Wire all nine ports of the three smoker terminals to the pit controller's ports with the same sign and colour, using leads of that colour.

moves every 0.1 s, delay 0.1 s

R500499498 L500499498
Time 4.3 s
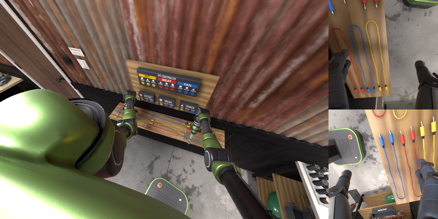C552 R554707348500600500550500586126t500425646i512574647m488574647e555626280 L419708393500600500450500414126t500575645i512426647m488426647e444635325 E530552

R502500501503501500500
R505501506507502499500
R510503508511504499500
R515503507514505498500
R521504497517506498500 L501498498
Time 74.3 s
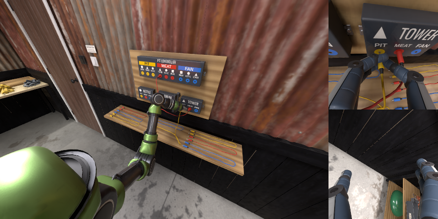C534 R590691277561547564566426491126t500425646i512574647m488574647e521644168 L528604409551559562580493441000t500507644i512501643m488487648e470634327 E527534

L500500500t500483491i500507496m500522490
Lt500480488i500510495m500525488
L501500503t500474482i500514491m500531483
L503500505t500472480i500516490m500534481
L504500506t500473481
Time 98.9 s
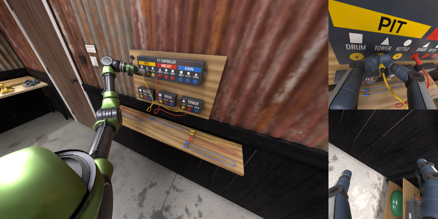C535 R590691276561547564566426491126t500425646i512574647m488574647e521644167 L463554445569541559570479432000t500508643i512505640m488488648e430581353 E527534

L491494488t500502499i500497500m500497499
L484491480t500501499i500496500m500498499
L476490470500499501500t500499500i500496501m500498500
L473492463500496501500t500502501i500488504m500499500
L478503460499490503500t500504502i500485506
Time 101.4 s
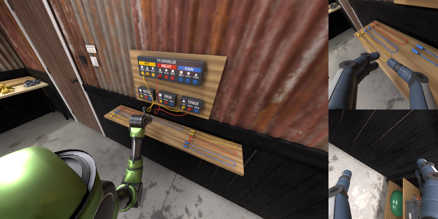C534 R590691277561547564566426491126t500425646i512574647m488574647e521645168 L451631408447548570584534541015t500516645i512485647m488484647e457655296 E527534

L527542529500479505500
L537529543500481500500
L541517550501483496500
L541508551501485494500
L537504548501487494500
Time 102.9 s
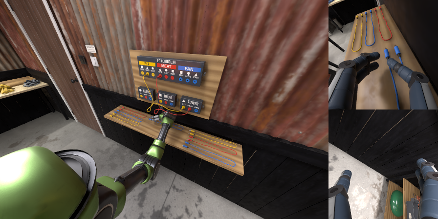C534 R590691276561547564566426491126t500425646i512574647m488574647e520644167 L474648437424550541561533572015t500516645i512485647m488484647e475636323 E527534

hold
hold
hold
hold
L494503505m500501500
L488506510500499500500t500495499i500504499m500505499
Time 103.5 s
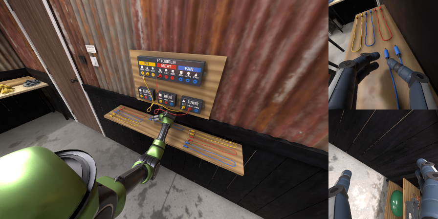C534 R590691276561547564566426491126t500425646i512574647m488574647e520644167 L474648437424550541561533572015t500516645i512485647m488484647e475636323 E527534

L481511516t500499500i500501500m500501500
L479513518500498499500t500494498i500505498m500505498
L482515515t500501500i500499500m500499500
L487514510t500502501
L494511504i500498501m500498501
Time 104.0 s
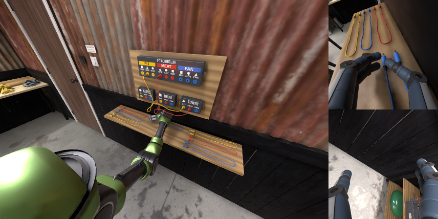C534 R590691276561547564566426491126t500425646i512574647m488574647e520644167 L467654444424551539559532574008t500513644i512488646m488487646e473632327 E527534

L497506500500500500500
L497502492500498500500
L494501483500495500500
L491500472500492501500
L489500464500490501500
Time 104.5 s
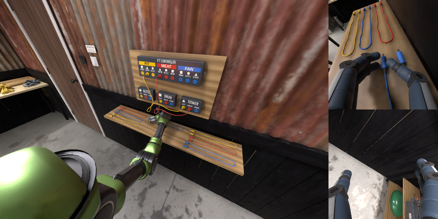C534 R590691276561547564567426491126t500425646i512574647m488574647e520644167 L465656441422551537557532575012t500515645i512486646m488486647e472635325 E527534

L487500456500488501500
L488501451500486501500
L491501449501486501500
L496501449501486501500
L499501451501486501500
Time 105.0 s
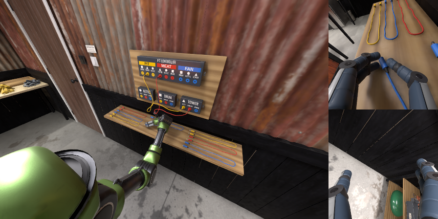C534 R590691277561547564566426491126t500425646i512574647m488574647e520644167 L460656423416550523543532585012t500515645i512486646m488486647e471644314 E527534

L500501454501487501500
L500501463503490501500
L500501473505493500500
L499501484508496500500
L499501490509498499500
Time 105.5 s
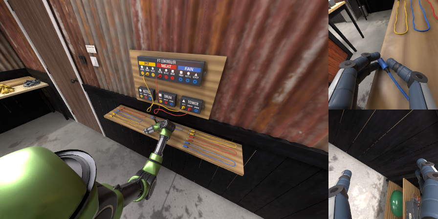C534 R590691277561547564567426491126t500425646i512574647m488574647e520644168 L460656407413548513530528591012t500515646i512486646m488486647e470649306 E527534

L499502494510500499500
L499502495510500499500
L499502496510500500500
L499501497508500500500t500499500
L499501498
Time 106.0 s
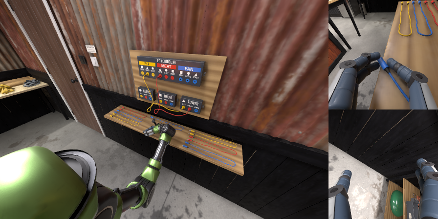C534 R590691277561547564567426491126t500425646i512574647m488574647e520644168 L459657405414547519529515595013t500516646i512486646m488486647e469651301 E527534

hold
hold
L500500499500497500500t500501500i500499500m500499500
L501500499499494500500
L501500500499492500500
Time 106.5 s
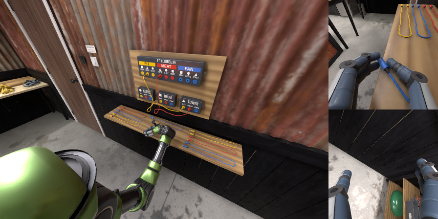C534 R590691277561547564567426491126t500425646i512574647m488574647e521644168 L459657404413546520528511595013t500516646i512486646m488486647e469652301 E527534

L501500500499491500500t500501499i500499500m500499500
L501500500499490500500
L502500499499490500500t500501500
L502499499499491500500
L502499499499492500500
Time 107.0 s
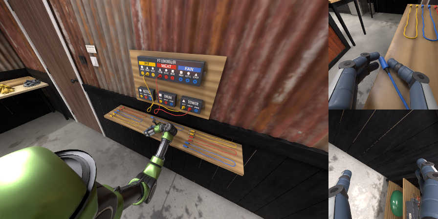C534 R590691277561547564567426491126t500425646i512574647m488574647e521644168 L460657404412546508516512598015t500517645i512485646m488485647e472649306 E527534

L501499499499494500500
hold
hold
Lt500499500
hold
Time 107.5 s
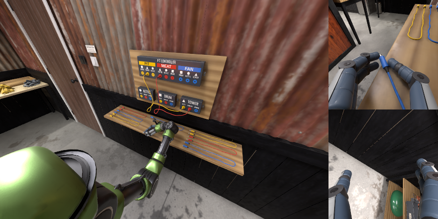C534 R590691277561547564567426491126t500425646i512574647m488574647e520644167 L460657404411546501508513599016t500518645i512485646m488484647e473646309 E527534

Lt500496500i500504500m500504500
Lt500495500m500505500
Lt500495500i500505500m500505500
Lt500495500i500505500m500505500
Lt500501500i500505500m500501500
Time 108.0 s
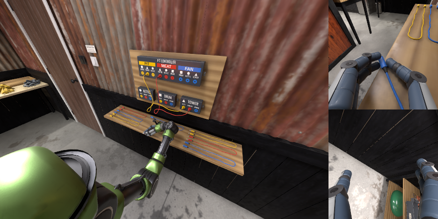C534 R590691277561547564567426491126t500425646i512574647m488574647e520644167 L460657404411546501508513599008t500513646i512489646m488488647e473646309 E527534

Lt500501500i500505500
Li500505500
Lt500487495i500507497m500511496
Lt500476488i500514492m500520491
Lt500470482i500519488m500527486
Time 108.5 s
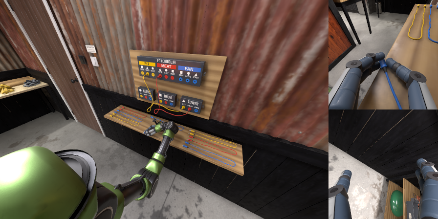C534 R590691277561547564567426491126t500425646i512574647m488574647e520644167 L460657404411546501508513599000t500510645i512497645m488488647e473646309 E527534

Lt500475485m500528485
Li500513492m500530483
Lt500479488i500512493m500531483
hold
hold
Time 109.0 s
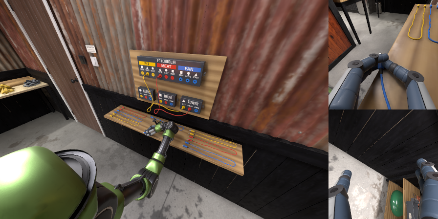C534 R590691277561547564566426491126t500425646i512574647m488574647e520644167 L460657404411546501508513599000t500506642i512502642m488487648e473646309 E527534

hold
hold
L500487498
L503473495500502500500t500480489m500532482
L514459488500507500500
L527454480499513500500
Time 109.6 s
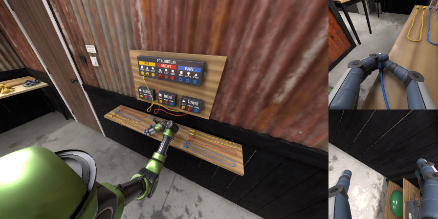C534 R590691276561547564566426491126t500425646i512574647m488574647e520644167 L461652403411546502509513599000t500506642i512502642m488487648e474646309 E527534

L539454473499518500500
L546456470499520501500
L549460468498522501500
L550461468498522501500
L550462467498523500500
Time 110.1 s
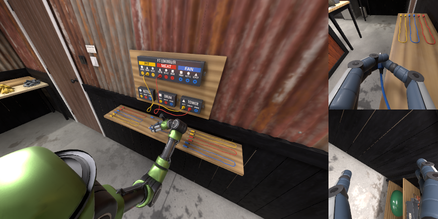C534 R590691277561547564566426491126t500425646i512574647m488574647e520644168 L479633393415546526536515592000t500506642i512502642m488487648e479649300 E527534

L550462467498522500500t500480490m500533481
L549461468499522500500
L549461468499522501500
L549461468499523501500
L549461468498523501500
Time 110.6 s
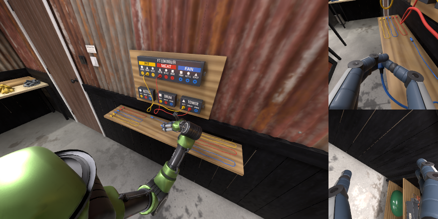C534 R590691277561547564567426491126t500425646i512574647m488574647e520644168 L498618381426546549562517577000t500506643i512502642m488487648e485649296 E527534

L549461469498523500500
L549462469498522500500
L547464471498522500500
L543466475499523500500t500481490m500533480
L535473485499523500500
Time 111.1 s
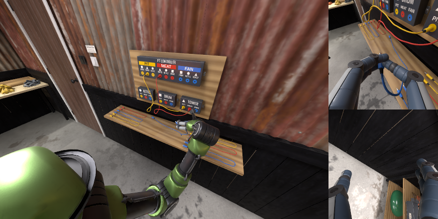C534 R590691277561547564567426491126t500425646i512574647m488574647e520644168 L522600367449547572586519548000t500506643i512502642m488487648e499643293 E527534

L526481496499522500500
L517490507498521501500
L511495514498520500500
L508498517499520500500
L507499518499520500500m500534479
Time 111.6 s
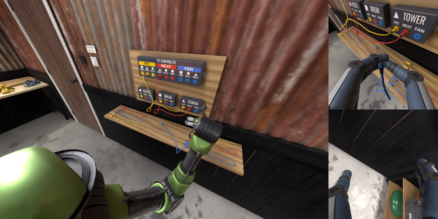C534 R590691277561547564567426491126t500425646i512574647m488574647e520644168 L533594368474549583596521518000t500506643i512502642m488487648e499641297 E527534

L506499518499520500500
L506499518499520500500
L507499518499519500500
L507500518499519500500
L508500519498520500500
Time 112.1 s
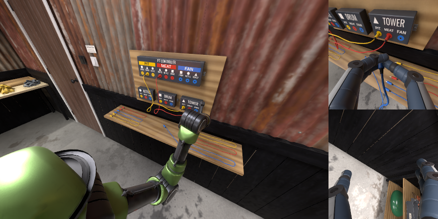C534 R590691277561547564567426491126t500425646i512574647m488574647e520644168 L537594376499550587597521489000t500506643i512502642m488487648e494640305 E527534

L507499519498520500500
L507499519499520500500
L507499519499520500500
L507499519499520500500t500482491m500535478
L508499519499520500500
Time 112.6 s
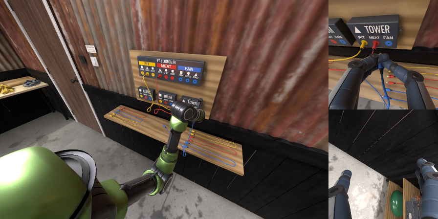C534 R590691277561547564567426491126t500425646i512574647m488574647e520644168 L541594384521552583591521464000t500506643i512502642m488487648e489638312 E527534

L508499519499520500500
L508501518499519500500
L507509517499516500500
L506519515499511500500
L505525512499506500500
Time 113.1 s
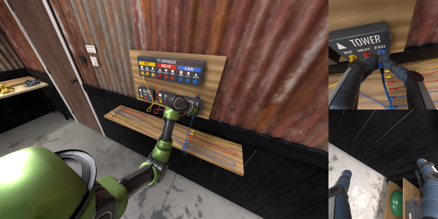C534 R590691276561547564567426491126t500425646i512574647m488574647e520644167 L546596392544553572576520438000t500507643i512502642m488488648e484634321 E527534

L504525508500503500500
L502518504
hold
hold
hold
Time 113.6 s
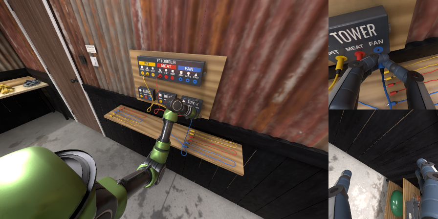C534 R590691276561547564567426491126t500425646i512574647m488574647e520644167 L547604395547554570573520435000t500507643i512502642m488488648e482637319 E527534

hold
hold
L501499500499498501500t500482491m500535477
L502499502498496501500
L503499503497494502500
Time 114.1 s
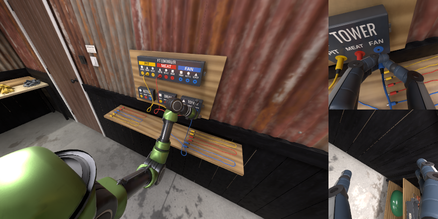C534 R590691276561547564567426491126t500425646i512574647m488574647e520644167 L547604396546554570574520436000t500507644i512503642m488488647e482636319 E527534

L503499504497494501500
L502499503498496501500
L501499503
L501499503
L502499503
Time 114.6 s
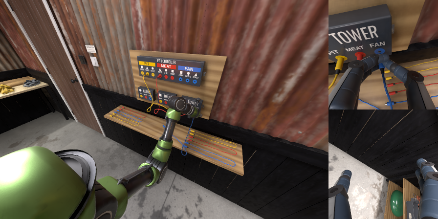C534 R590691277561547564567426491126t500425646i512574647m488574647e520644167 L548604397541557571577520440000t500507644i512503642m488488647e484635320 E527534

L502499503
L502499503
hold
hold
hold
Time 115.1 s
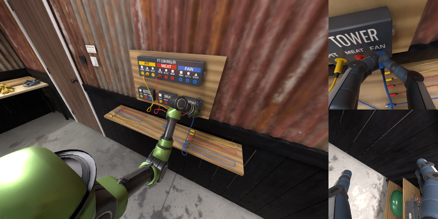C534 R590691277561547564567426491126t500425646i512574647m488574647e520644168 L549604399541557571577520440000t500507644i512503642m488488647e485634321 E527534

hold
L500499502t500479490i500513492m500537475
L501499504t500477488i500514491m500538473
L502500507i500515491
L502501508t500476487
L503502508
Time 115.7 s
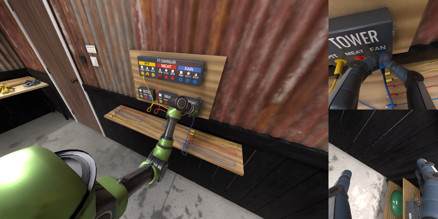C534 R590691277561547564566426491126t500425646i512574647m488574647e521645168 L550604400541557571577520440000t500508644i512504641m488489647e485633322 E527534

L503502508
hold
L502501505
L503501506
hold
hold
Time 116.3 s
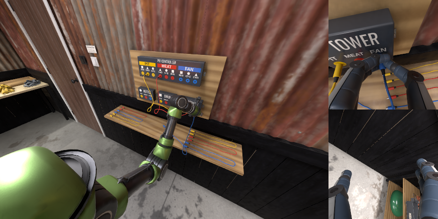C534 R590691277561547564566426491126t500425646i512574647m488574647e521645168 L551605402541557571577520440000t500508644i512505641m488489646e486633323 E527534

L502502505
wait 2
L500500501
L499500500
L498499499
L497499497
hold
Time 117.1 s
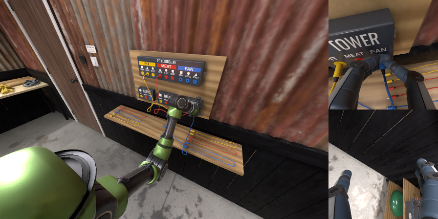C534 R590691277561547564567426491126t500425646i512574647m488574647e520644168 L550604401541557571577520440000t500508644i512505641m488489646e485633322 E527534

hold
hold
L498499497t500487494i500507496m500521489
Lt500499500i500500501m500501500
L497499496t500501500i500499500m500499500
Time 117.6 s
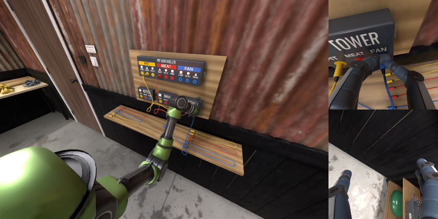C534 R590691276561547564567426491126t500425646i512574647m488574647e520644167 L549604400541557571577520440000t500509645i512504642m488489647e484633321 E527534

L497498495t500503499i500498499m500498499
L493494488t500503499i500497499m500498499
L488489479t500504500i500489501m500496499
L481485469500499500500t500504501i500486504m500496500
L476485463500496501500i500487504m500499500
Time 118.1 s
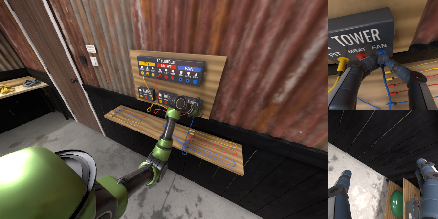C534 R590691276561547564567426491126t500425646i512574647m488574647e520644167 L547603397541557571577520440003t500513644i512500642m488485646e484634320 E527534

L471496465501489502500t500502501i500491503
L468508472501483502500m500502500
L465521482501478503500t500501500i500497501
L463528490502477503500i500498501
L461535500502476503500
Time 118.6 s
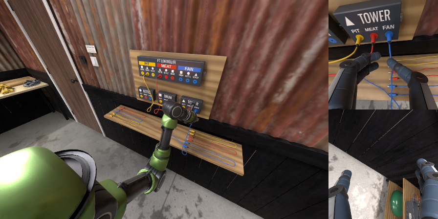C534 R590691277561547564567426491126t500425646i512574647m488574647e520644168 L533604384524557579587522457014t500516645i512486646m488484646e481644310 E527534

L459540508502476503500
L458544515502477503500i500499500
L458547519502478503500
L457548521502478503500
L458548522502478503500
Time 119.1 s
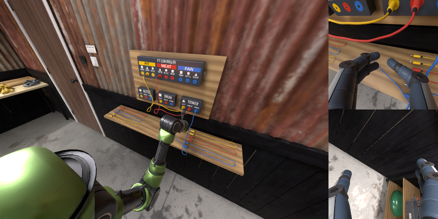C534 R590691277561547564567426491126t500425646i512574647m488574647e520644168 L515622390494555583596527489015t500516645i512485647m488485646e472653296 E527534

L460548526502478503500
L464547530502479503500
L473542537502481503500
L482535541502483503500
L492525539501487502500
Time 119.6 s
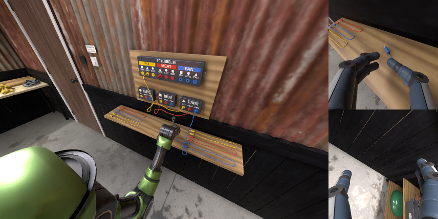C534 R590691277561547564567426491126t500425646i512574647m488574647e521645168 L499642403466552578593531520015t500516645i512484647m488485646e468655293 E527534

L498516532501491501500
L501507520
hold
hold
hold
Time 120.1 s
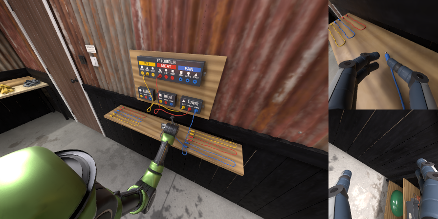C534 R590691277561547564567426491126t500425646i512574647m488574647e520644167 L498648413457551575590532530015t500516645i512484647m488485646e470653298 E527534

hold
L500501505500498500500m500499500
L500504511500495500500t500495498i500504498m500503499
L500510516500493500500t500499500i500502500m500501500
L499515517500493500500t500494498i500505499m500505499
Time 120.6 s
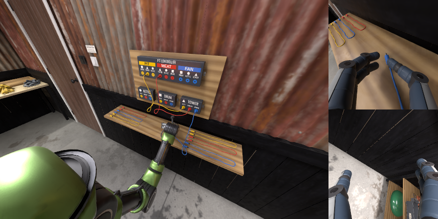C534 R590691277561547564567426491126t500425646i512574647m488574647e521644168 L498649416455551573589532532011t500514644i512486646m488486646e472651300 E527534

L498517513t500489495i500509497m500509497
L497515508t500502501i500499501m500499501
L498511503
L498506499m500495502
L495503493500497500500
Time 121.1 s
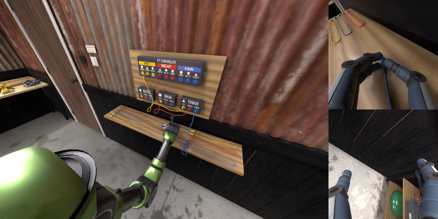C534 R590691277561547564567426491126t500425646i512574647m488574647e520644167 L497655420451551571587533537007t500512644i512489646m488488646e472650302 E527534

L489501486501494500500i500499500
L482500477501490501500
L476500470501487501500
L473500464501484501500
L473500461501482500500
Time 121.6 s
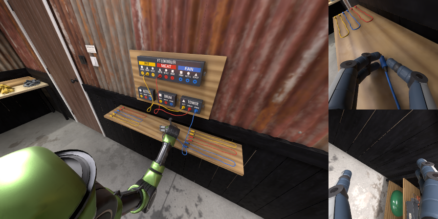C534 R590691277561547564567426491126t500425646i512574647m488574647e520644168 L491656412443550565582533547012t500515645i512486647m488486646e470654296 E527534

L477500460502482500500
L481500462502483500500
L485500469503486499500
L489500476505490498500
L493501485507494497500
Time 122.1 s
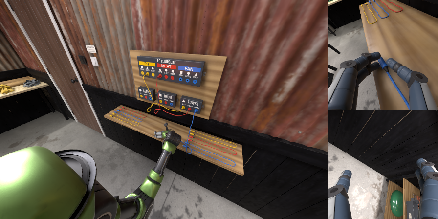C534 R590691277561547564567426491126t500425646i512574647m488574647e521644168 L482656397429549551569530566012t500515645i512486647m488486646e467657288 E527534

L496501491508498495500
L497501495509500495500
L498501496509500494500
L498501496509500495500
L499501497507500496500t500499500
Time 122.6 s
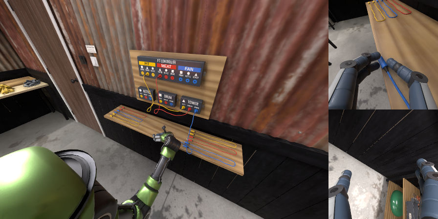C534 R590691277561547564567426491126t500425646i512574647m488574647e521645168 L480657393431547555568516571012t500515645i512486647m488486646e464659281 E527534

L499500498505500498500
hold
hold
hold
Lt500495500i500505500m500505500
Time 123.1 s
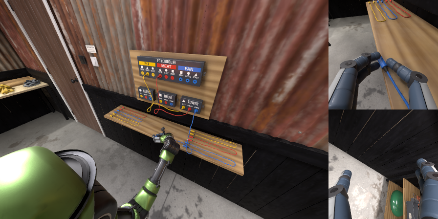C534 R590691277561547564567426491126t500425646i512574647m488574647e521644168 L480657393432546558568511572011t500515645i512486647m488486646e463659280 E527534

hold
Lt500499500i500505500m500502500
Lt500501500i500506500m500500499
Li500506500
Lt500487494i500508496m500510496
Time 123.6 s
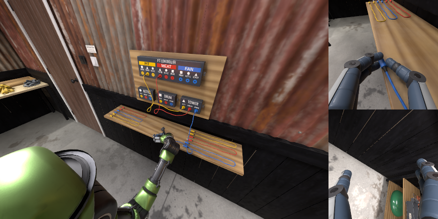C534 R590691277561547564567426491126t500425646i512574647m488574647e521644168 L480657393432546557568511572006t500514646i512494647m488487647e463659280 E527534

Lt500476487i500514491m500519492
Lt500470482i500519488m500526488
Lt500476486i500515491m500528486
Lt500480488m500530484
Lt500481489m500531483
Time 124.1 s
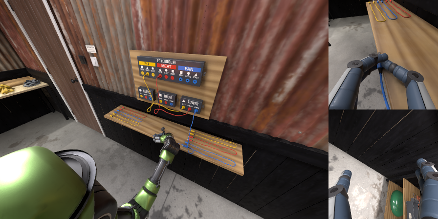C534 R590691277561547564567426491126t500425646i512574647m488574647e521644168 L480657393432546557568511572000t500505642i512501642m488486648e463659280 E527534

hold
Lt500481490
hold
L499493498
L499481497
L505467494500504499500m500532483
